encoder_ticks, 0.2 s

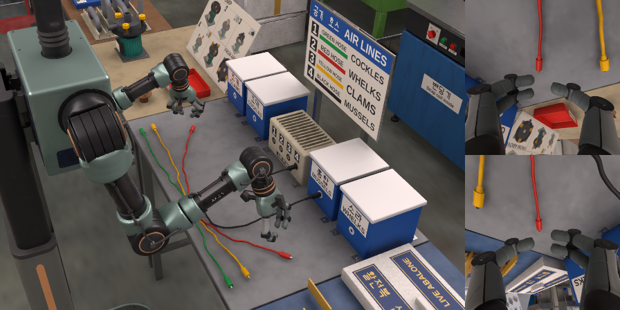R joints 8 0 107 -12 -102 -41, 497 -283 82, 22 -21 -95, 79 61 5, 23, tips 0 -20 130, 12 20 130, -12 19 130. L joints 6 15 107 3 -101 -33, 485 357 77, 21 21 -95, -82 57 -5, 23, tips 0 21 130, 12 -19 131, -12 -20 131. Torso joints 821. Base. Camera -77 -1205 1202, 33 71 -62, 91 -42 0
2142,2046,3267,1908,888,1582,23,0,-20,130,12,20,130,-12,19,130,2118,2222,3270,2081,895,1668,23,0,21,130,12,-19,131,-12,-20,131,821,0,0,2048

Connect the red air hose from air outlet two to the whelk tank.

2142,2044,3267,1906,887,1581,22,0,-21,130,12,19,130,-12,20,130,2118,2224,3270,2082,896,1669,23,0,20,130,12,-19,130,-12,-20,130,821,0,0,2048
